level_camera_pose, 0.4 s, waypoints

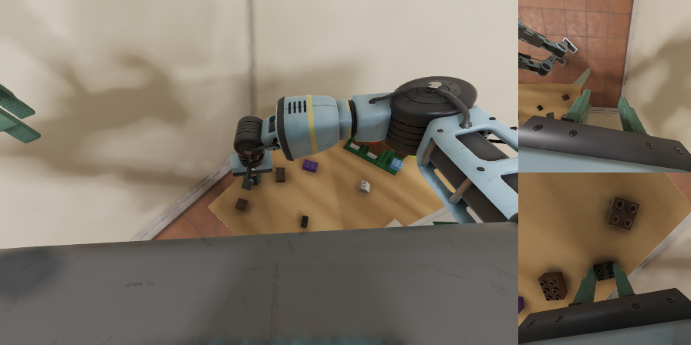R -23 531 277, -1 100 0, -99 -1 -15, 31. L -348 196 199, 0 100 1, -61 -1 79, 51. Base. Head -3 60. Camera 548, 0 87 50, 100 0 0
R494633319499600500401499485031 L413549300500600501439499579051 B500500500 E500500

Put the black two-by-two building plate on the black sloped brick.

R509621324499600500403499476001 E501499
